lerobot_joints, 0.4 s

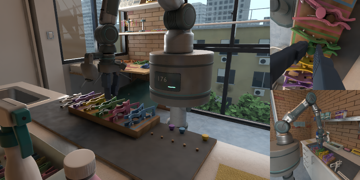R joints 16 41 125 2 12 73, 452 -121 106, 4 0 -100, 100 -2 4, 18. Torso joints 411. Base. Camera 967 414 347, -76 -58 -28, -60 80 -3
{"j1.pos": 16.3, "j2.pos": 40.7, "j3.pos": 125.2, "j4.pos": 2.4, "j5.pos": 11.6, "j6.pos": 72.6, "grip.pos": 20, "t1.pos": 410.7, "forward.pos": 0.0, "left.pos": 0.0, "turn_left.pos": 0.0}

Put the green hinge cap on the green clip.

{"j1.pos": 16.1, "j2.pos": 40.7, "j3.pos": 125.2, "j4.pos": 2.4, "j5.pos": 11.4, "j6.pos": 72.8, "grip.pos": 0, "t1.pos": 410.7, "forward.pos": 0.0, "left.pos": -0.1, "turn_left.pos": 0.0}
